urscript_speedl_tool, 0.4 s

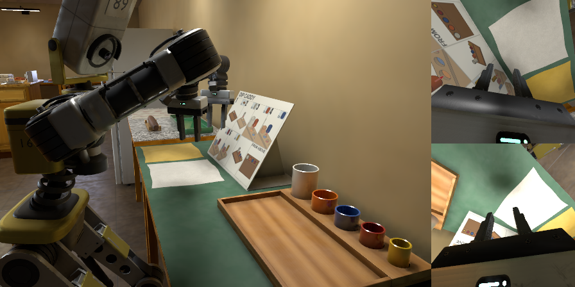R -78 227 903, 4 99 10, -91 0 41, 41. L 1 227 1078, -4 99 -10, -91 0 41, 41. Base. Camera 399, 0 27 96, 100 0 0

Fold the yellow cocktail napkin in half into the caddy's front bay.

speedl(in_tool([0.000, 0.000, 0.000, 0.00, 0.00, 0.00]), a=5) # right
rq_move(160) # right
speedl(in_tool([0.000, 0.000, 0.000, 0.00, 0.00, 0.00]), a=5) # left
rq_move(159) # left
set_base([-0.002, 0.000, 0.086])
